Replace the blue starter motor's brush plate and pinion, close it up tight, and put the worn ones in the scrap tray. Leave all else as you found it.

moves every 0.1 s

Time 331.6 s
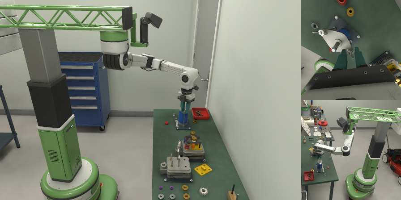C526 R559670555500600500574500433026e498603610

hold
R499500499
hold
hold
hold
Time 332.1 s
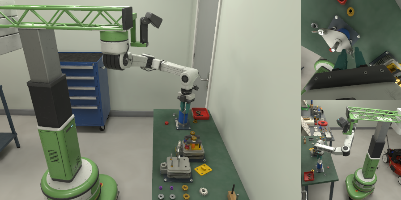C526 R559670555500600500574500433026e498603610

R500489500
R500479500500498500500
R500474503500487500500
R500476507500475500503
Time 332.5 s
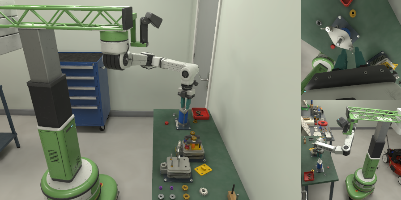C526 R559662556500600500582500443026e498601611

R500480511500469500500
R500485516500468500500e491496505
R500490521500468500500e488497506
R501494524500468500500e487501505
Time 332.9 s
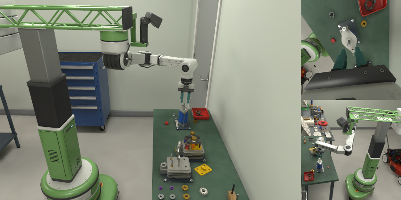C526 R559656563500600500599500487029e494599613

R501498525500468500500e486503505
R500501526500468500500
R500504523500469500500
R501508520500471500500
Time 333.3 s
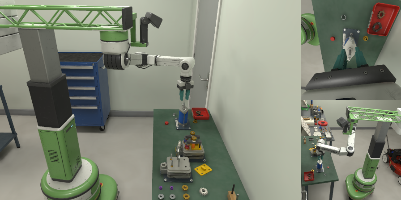C526 R560657574500600500595500533029e488601615

R501518516501477500500
R500525513500483500500
R500524507500491500500
R499518503500497500489
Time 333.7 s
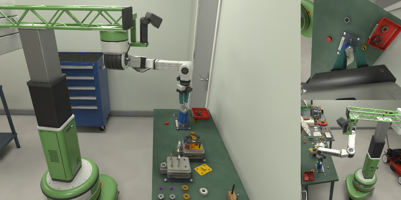C526 R560667578500600500586500552029e485607614

R500513500e500503499
R500510499500501500471
R500506499
hold
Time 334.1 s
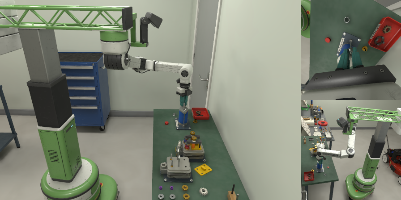C526 R560670578500600500586500551014e485609614

hold
hold
hold
R500500501500516500500
R500500501500532500500
